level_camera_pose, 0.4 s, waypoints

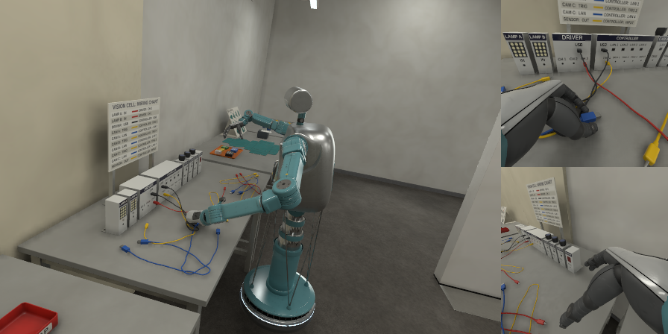R -52 462 2025, 9 74 -66, -99 0 -13, 96, tips 15 -12 123, 21 106 124, 4 106 125. L -141 681 1181, 6 74 67, 100 0 -9, 14, tips 16 -27 124, 15 -67 126, 6 -43 74. Base. Camera 694, 5 31 95, 99 -14 0
R487615756509574434401500487096t500500500i500500500m500500500 L465670545506574567600500491014t500500500i500500500m500500500 B500500500

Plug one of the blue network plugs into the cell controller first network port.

R487616756 L465670545506574567600500491000t500488497i501512497m500500497
